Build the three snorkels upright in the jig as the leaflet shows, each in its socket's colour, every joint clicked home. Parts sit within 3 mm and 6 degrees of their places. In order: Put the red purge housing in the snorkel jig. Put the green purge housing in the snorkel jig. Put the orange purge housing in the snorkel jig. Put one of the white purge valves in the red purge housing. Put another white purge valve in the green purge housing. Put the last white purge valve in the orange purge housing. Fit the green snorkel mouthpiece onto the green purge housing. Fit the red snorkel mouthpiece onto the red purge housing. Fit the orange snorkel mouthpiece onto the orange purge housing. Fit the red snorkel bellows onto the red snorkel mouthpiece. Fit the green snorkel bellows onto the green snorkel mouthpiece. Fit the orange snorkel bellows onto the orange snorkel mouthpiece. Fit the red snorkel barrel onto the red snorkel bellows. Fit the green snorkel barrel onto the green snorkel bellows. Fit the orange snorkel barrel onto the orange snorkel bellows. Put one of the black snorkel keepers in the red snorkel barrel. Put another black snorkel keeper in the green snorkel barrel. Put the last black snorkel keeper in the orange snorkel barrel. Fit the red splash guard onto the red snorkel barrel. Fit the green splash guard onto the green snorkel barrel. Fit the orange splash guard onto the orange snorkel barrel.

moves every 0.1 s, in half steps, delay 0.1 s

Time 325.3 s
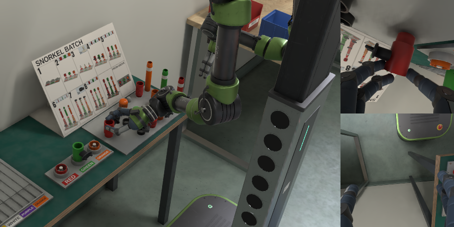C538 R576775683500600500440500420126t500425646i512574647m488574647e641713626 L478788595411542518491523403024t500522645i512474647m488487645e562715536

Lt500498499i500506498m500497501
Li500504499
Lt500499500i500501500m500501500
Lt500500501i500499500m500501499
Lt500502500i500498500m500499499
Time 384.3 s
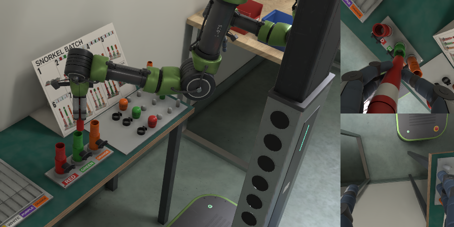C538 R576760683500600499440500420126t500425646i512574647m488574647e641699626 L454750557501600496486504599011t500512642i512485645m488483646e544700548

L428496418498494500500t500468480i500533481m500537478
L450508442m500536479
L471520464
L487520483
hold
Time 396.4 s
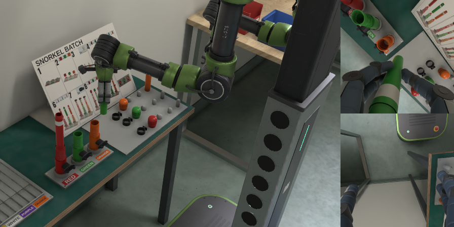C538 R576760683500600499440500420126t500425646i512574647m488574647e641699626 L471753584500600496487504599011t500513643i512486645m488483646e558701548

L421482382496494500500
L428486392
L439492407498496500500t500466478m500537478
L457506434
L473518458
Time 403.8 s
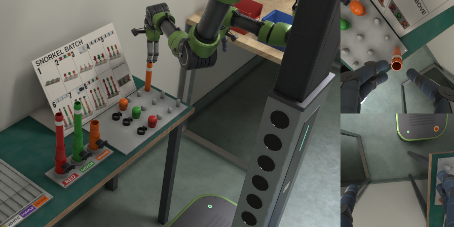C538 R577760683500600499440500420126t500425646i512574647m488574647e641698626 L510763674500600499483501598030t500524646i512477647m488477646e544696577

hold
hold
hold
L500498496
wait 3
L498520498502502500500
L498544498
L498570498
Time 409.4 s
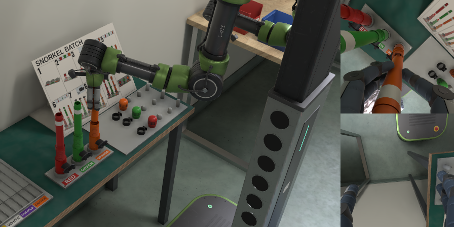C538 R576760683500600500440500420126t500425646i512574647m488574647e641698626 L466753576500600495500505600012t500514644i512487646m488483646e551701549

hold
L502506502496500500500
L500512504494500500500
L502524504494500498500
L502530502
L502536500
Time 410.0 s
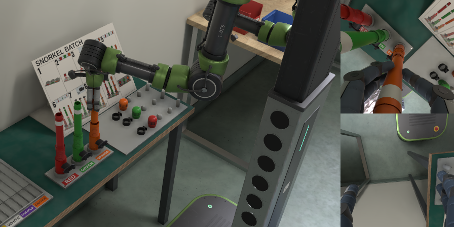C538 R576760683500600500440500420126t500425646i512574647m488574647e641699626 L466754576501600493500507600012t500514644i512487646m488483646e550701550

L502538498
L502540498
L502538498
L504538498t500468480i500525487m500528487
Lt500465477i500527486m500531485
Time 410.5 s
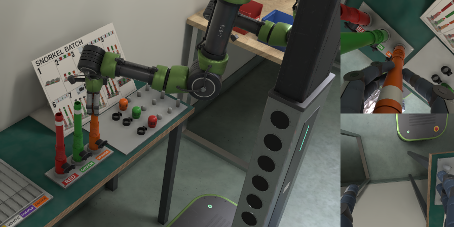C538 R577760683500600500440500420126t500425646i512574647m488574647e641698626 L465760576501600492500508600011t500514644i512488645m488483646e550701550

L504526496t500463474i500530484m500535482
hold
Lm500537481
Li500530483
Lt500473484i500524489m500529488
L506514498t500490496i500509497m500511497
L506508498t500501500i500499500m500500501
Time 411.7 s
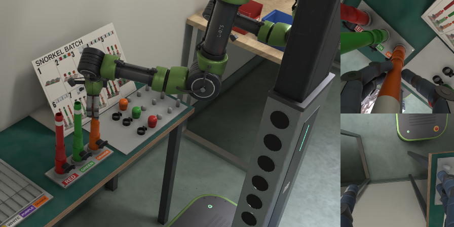C538 R576760683500600500440500420126t500425646i512574647m488574647e641699626 L465761576501600492500508600018t500515642i512484645m488477647e550701550

L504444498t500510503i500492501m500498500
L502412500
L504388502
L515374509500492498500
L533380521500484496500
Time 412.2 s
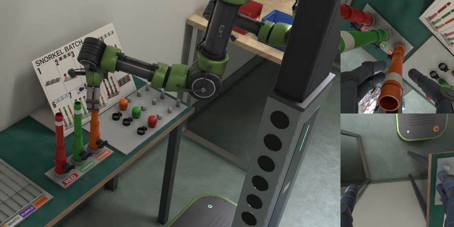C538 R576759683500600500440500420126t500425646i512574647m488574647e641699626 L466750576501600492500508600037t500527645i512474646m488473646e550701550

L557422537503472492500
L574476550503464488500
L582534554505460488500
L580576554505460488500
L576602552505460488500
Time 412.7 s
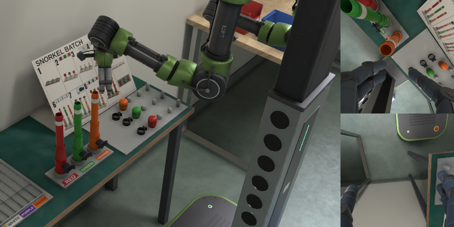C538 R576759683500600500440500420126t500425646i512574647m488574647e641698626 L474737582506600493486507599037t500527645i512474646m488473646e556701549

L575616548505462490500
L573620548507464490500
L573622546507464492500
L571622546507464492500
L571624544507466492500
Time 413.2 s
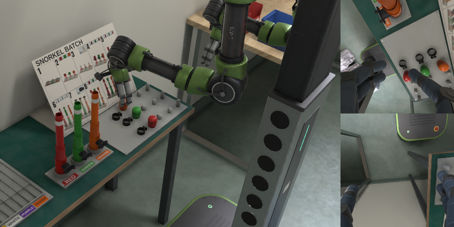C538 R576760683500600500440500420126t500425646i512574647m488574647e641699626 L488756592514599499462507592037t500527645i512474646m488474646e567700544

L569622541508466495500
L565618541508468495500
L557608537508470495500
L550594530506476496500
L535578521504482498500
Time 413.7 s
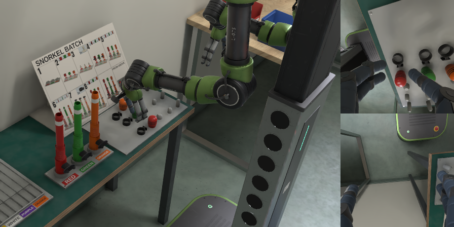C538 R576759683500600500440500420126t500425646i512574647m488574647e641699626 L502782601519598507442505581037t500527645i512474646m488474646e571699539

L523560512
L512540507502494500500
hold
L502508500
hold
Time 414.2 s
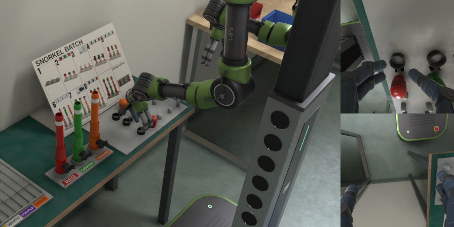C538 R576760683500600500440500420126t500425646i512574647m488574647e641699626 L506793604519598511435504576037t500527645i512474646m488474646e569700539

hold
L500514498
L500530498502500498500
L500540498
L500540498
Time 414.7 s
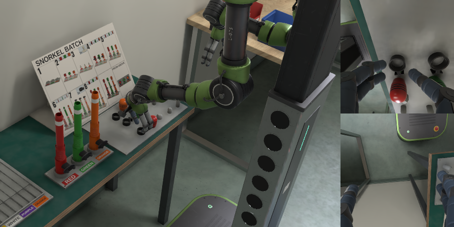C538 R577760683500600500440500420126t500425646i512574647m488574647e641699626 L506795604519597511435504576037t500527645i512474646m488474646e568700540

L500528500500500500500
hold
hold
hold
hold
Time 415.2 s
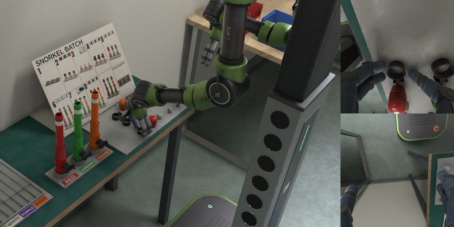C538 R576760683500600500440500420126t500425646i512574647m488574647e641698626 L506800604520597512435504576036t500527645i512474646m488474646e566700541

Lt500496500i500503500m500504500
Lt500495500i500504500m500505500
L500498498
L500494498t500495500i500504500m500505500
L498474496t500496500i500504500m500504500
L493448491t500499500i500504500m500501500
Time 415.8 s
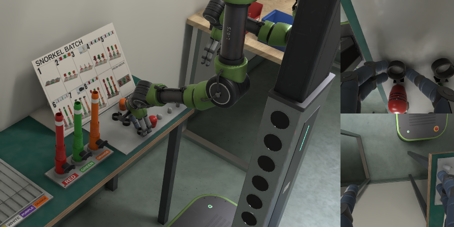C538 R576760683500600500440500420126t500425646i512574647m488574647e641699626 L506800604520597512435504576027t500522645i512477646m488478647e566700541

L483418483t500498499i500501500m500502499
L472394472t500495498i500502499m500504498
L463378463t500492497i500503499m500506498
L459370457500502500500i500505498
L455366454t500492498m500507499
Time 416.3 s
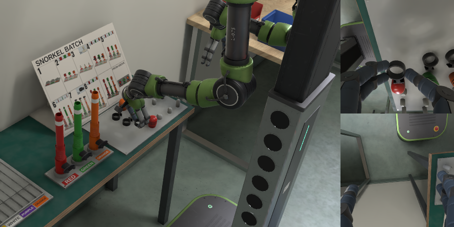C538 R576760683500600500440500420126t500425646i512574647m488574647e641699626 L502786601520597512435504576024t500521645i512479646m488479646e572699539

L455366454t500493498m500507498
L452368452
L448372448
L440378439498502498500
L433386433
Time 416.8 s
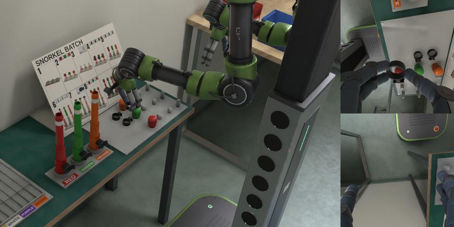C538 R576760683500600500440500420126t500425646i512574647m488574647e641699626 L493761592520597512436503577023t500520645i512479646m488479646e574699542

L425392428
L422398424498502500500
L418406419498502500500
L414416415
L407436409498502500500
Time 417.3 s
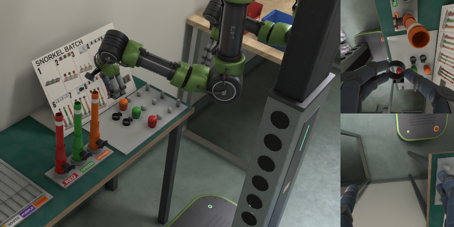C538 R576760683500600500440500420126t500425646i512574647m488574647e641699626 L481742581520597511436504577023t500520645i512479646m488479646e563701548

L401456402
L398472398498504500500
L396482396
L398486398
L401490400498502500500
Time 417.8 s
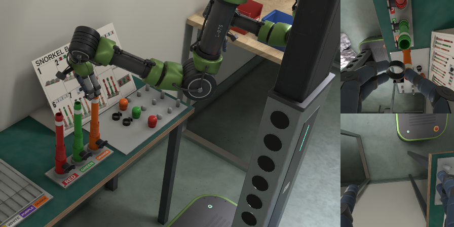C538 R576760683500600499440500420126t500425646i512574647m488574647e641699626 L460731561521597510438505578023t500520645i512479646m488479646e542700548

L411492409
L424496422498502500500
L446508446
L466518467
L485520485
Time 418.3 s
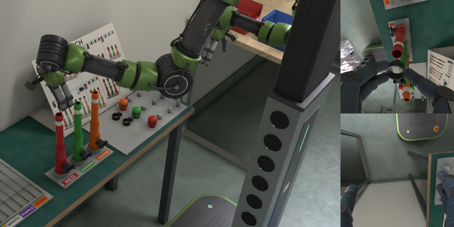C538 R576759683500600500440500420126t500425646i512574647m488574647e641698626 L443731545522597510439506579023t500520645i512479646m488479646e525696542

hold
hold
hold
hold
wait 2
L504498502
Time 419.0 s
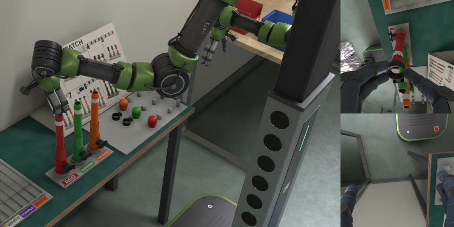C538 R576759683500600500440500420126t500425646i512574647m488574647e641698626 L441733543521597509439506579023t500520645i512479646m488479646e523695542

hold
hold
L504498500
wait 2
L504504498502500498500
L504510498
L504516498
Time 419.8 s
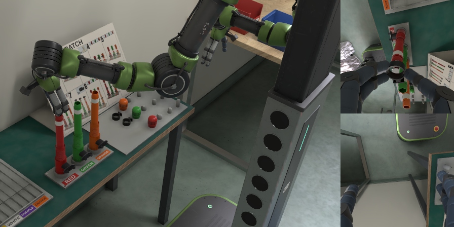C538 R576759683500600500440500420126t500425646i512574647m488574647e641698626 L441734543522597509439506579023t500520645i512479646m488479646e523695542

L504518498502500498500
L504520500
L504522500
L502532500
L502546500500500498500
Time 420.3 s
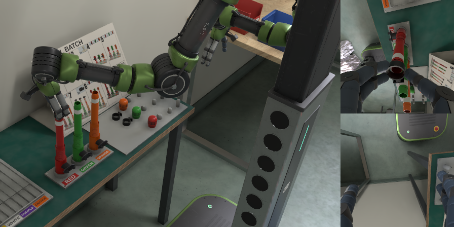C538 R576759683500600500440500420126t500425646i512574647m488574647e641698626 L442738543523597511439506579023t500520645i512479646m488479646e523695542

L502560500502500496500
L500566500505500492500
L500568498505500490500
L500570498505500488500
L500570498505500490500
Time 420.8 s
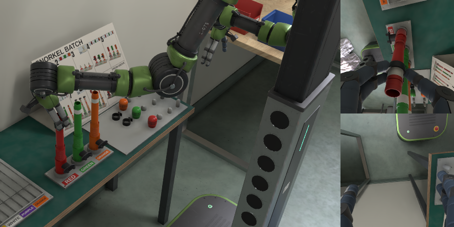C538 R576759683500600500440500420126t500425646i512574647m488574647e641698626 L441749543527595513439507579023t500520645i512479646m488479646e522695541

L502570500505500490500
L502568500
L502566500
L504558500
L504548500
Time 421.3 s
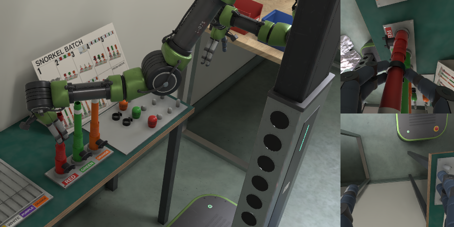C538 R576759683500600500440500420126t500425646i512574647m488574647e641698626 L441762543532593515440508579023t500520645i512479646m488480646e517692540

L504530500
hold
hold
L502500500
hold
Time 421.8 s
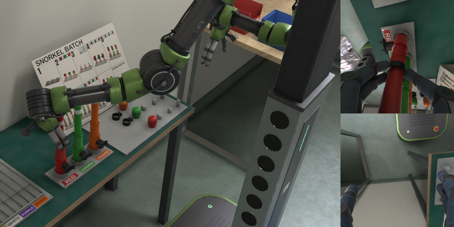C538 R576759683500600500440500420126t500425646i512574647m488574647e641698626 L441768543532594515440508579023t500520645i512479646m488480646e516692539

hold
Lt500495499i500504499m500505498
L502496500t500498500i500501500m500502500
Lt500501500i500499500m500499500
L502490500t500502500i500498500m500498500
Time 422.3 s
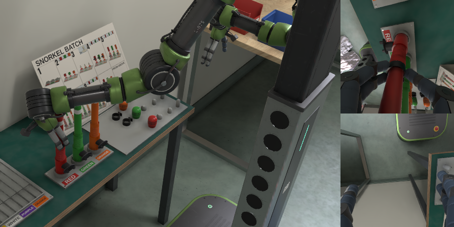C538 R576759683500600500440500420126t500425646i512574647m488574647e641698626 L441768543532594515440508579025t500521645i512479646m488479647e516692539

L504470500t500502500i500497500m500498500
L502444500i500498500m500498500
L502410500t500502500i500499500
L502382500t500502500
L502362500t500502500m500499500
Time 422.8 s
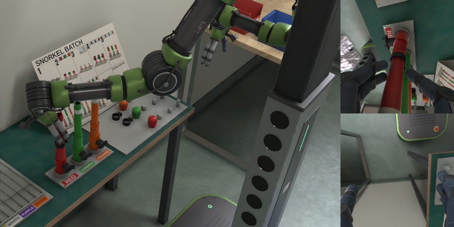C538 R576759683500600500440500420126t500425646i512574647m488574647e641698626 L441759543532594515440508579030t500523645i512476646m488476647e517692540

L508354505500502500500i500499500
L522366524498504504500t500501500
L538384551493508508500
L560422581491510513500
L576456606488514519500
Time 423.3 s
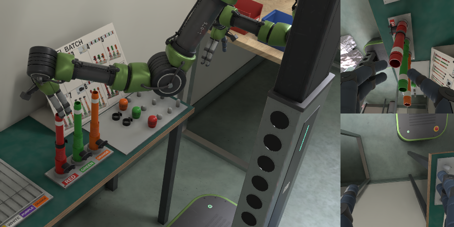C538 R576759683500600500440500420126t500425646i512574647m488574647e641698626 L444735547529595512441508581032t500525645i512476646m488476647e521694541

L587482619488516523500
L593496625488518523500
L593500625488518525500
L593506625488518525500
L591516623488516525500
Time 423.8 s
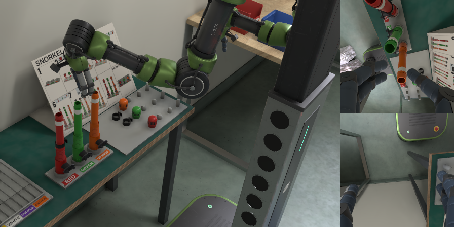C538 R576760683500600500440500420126t500425646i512574647m488574647e641698626 L459732569516599501449507586033t500525645i512476646m488476647e540700549

L589530619490516523500
L580556608492514521500
L571582596494514520500
L562604581495512518500
L557618573495510516500
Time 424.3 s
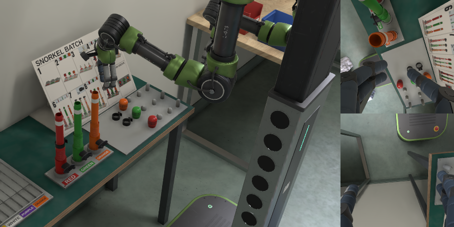C538 R576760683500600500440500420126t500425646i512574647m488574647e641699626 L474741590501600494457506590033t500525645i512476646m488476647e559701548

L553626568497510516500
L551628566497510516500
L551628564497510516500
L551628564497510514500
L549626564497508514500
